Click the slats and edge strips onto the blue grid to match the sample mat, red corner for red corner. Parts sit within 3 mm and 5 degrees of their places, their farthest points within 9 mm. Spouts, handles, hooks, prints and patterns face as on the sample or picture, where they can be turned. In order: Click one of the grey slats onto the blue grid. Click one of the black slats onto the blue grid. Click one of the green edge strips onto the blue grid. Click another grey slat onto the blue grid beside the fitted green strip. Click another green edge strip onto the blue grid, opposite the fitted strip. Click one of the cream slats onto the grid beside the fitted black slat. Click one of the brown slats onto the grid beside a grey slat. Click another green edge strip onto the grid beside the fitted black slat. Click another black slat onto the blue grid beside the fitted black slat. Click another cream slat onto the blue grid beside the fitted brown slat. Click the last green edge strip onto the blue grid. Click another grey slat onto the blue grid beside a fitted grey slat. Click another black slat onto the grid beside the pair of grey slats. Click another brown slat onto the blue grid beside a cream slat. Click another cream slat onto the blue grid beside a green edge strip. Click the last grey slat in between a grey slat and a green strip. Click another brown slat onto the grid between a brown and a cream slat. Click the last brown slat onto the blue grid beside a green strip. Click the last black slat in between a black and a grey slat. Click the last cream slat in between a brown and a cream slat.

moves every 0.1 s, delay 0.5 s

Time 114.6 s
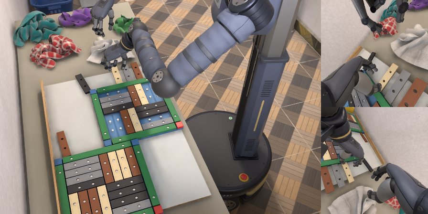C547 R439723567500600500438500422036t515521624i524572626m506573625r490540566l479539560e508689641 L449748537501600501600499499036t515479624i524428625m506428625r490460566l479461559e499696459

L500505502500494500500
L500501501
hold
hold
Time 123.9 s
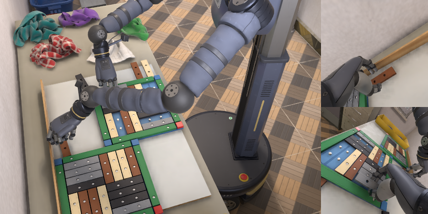C547 R447755513500600502529502404023t515527624i524565625m506565625r490543556l478542551e491692589 L408757450489599496592512538036t515479624i524428625m507428626r490460566l478461560e507685432

R500502500t500498500i500503500m500503500 L511502505m499499500
Rt500498500i500504501m500504500 L512501505
R500498501503500501500t500497499i500506500m500505500 L508498503i499501500
R499495502505500502500t500496500i500508501m500506501r500498504l500499504 L501494500501500498500m500502499
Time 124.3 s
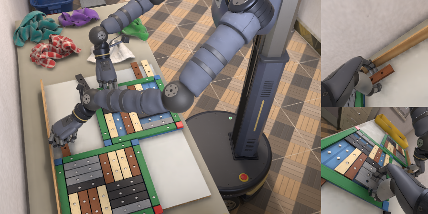C547 R447757513500600501528501404023t515527624i524565625m506565625r490543556l478542551e491693589 L409760450488599495591513539036t515479624i524428625m507428625r490460566l478461560e507687434

R497494508506500502500t500497500m500504500l500499503 L494488497503500494500e490487499
R496497515507500502500i500502500m500502500r500498507l501498506 L491485496504500490500m500501500
R496502513r500499504l500499503 L493489498503500492500
R498507507502500501500r500500504l500500503
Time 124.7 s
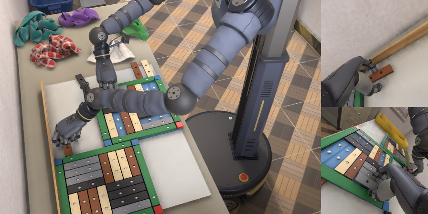C547 R447757513500600502528502404028t515524624i524566625m506568625r490543556l478542551e491693589 L413760452489599495591513539037t515479624i524427625m506426625r490460566l478461560e510688431

R500511502r500500502l500500502
R501516501501500500500t500501500r500500502
R500520502r500500502
R499523504l501500501
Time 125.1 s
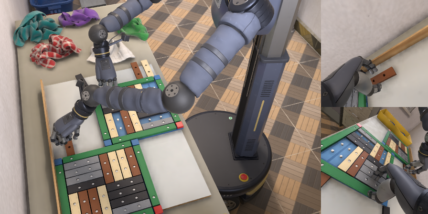C547 R445756517497599511528511405037t515521624i524573625m506572625r490541561l478540556e490691591 L411756451498600499592502539036t515479624i523428625m506428625r490460566l478461560e505683432

R499523506i500506503m500505502r500499501
R498519507i500508504m500507503
R498507508i500510504m501509504
R498494508i500512504m501509504 L497502499
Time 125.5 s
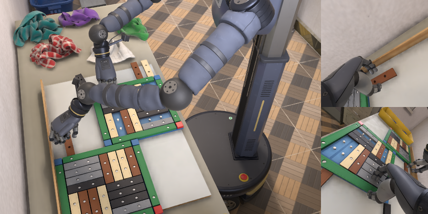C547 R446757517496599510528510405033t515521624i524568623m506569624r490541564l478540558e490692589 L411755451499600499592501539036t515479624i523428625m506428625r490460566l478461560e505682432

R501487507502505500500i500510502m501507502e497497518
R504483505501510500500i500504501m500503501
R508485508500515500500i500497499m500498499
R509490510499517500500i500495499m500496499
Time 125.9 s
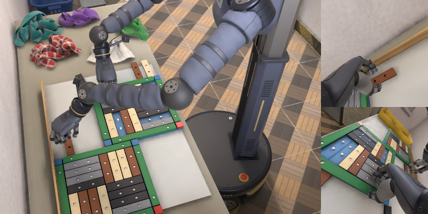C547 R446757517497600509528510405033t515522624i523568625m506570625r490540566l479540559e490692590 L411755451499600499592501539036t515479624i523428625m506428625r490460566l478461560e505683432

R509496512499518500500
R510499513499519500500m500498499
R511500514499519500500
R512500513498518500500
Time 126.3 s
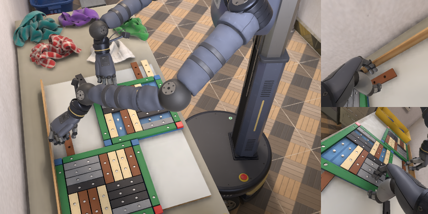C547 R447751520498599511515511402040t515522624i523577627m507577627r490540566l479540559e490692599 L410755451500600499592501539036t515479624i523428625m506428625r490460566l478461560e505683432

R511500513498518500500
R511500514499518500500
R511500513499518500500
R511501513499519500500
